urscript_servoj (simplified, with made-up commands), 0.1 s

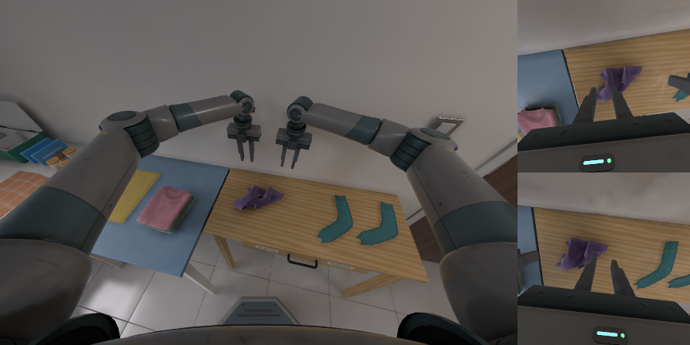R joints 78 27 -82 86 80 -89 73, 672 -129 1019, 1 4 -100, -25 -97 -4, 35. L joints 83 15 -90 70 86 -85 43, 712 51 1019, -1 -4 -100, -22 -98 4, 34. Torso joints 842. Base. Head 0 48. Camera 137 -1 1565, 67 0 -75, 0 -100 0
right: servoj([1.3615, 0.4751, -1.4372, 1.5014, 1.3909, -1.5567, 1.2665])
right: rq_move(186)
left: servoj([1.4524, 0.2581, -1.5688, 1.2169, 1.4978, -1.4785, 0.7422])
left: rq_move(188)
set_torso([0.842])
set_base([0.000, 0.000, 0.0000])
set_head([-0.0016, 0.8371])

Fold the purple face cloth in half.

right: servoj([1.3529, 0.4739, -1.4389, 1.4974, 1.3832, -1.5495, 1.2637])
left: servoj([1.4434, 0.2572, -1.5707, 1.2163, 1.4903, -1.4711, 0.7429])
set_torso([0.818])
set_base([0.000, 0.000, -0.0002])
set_head([-0.0029, 0.8375])
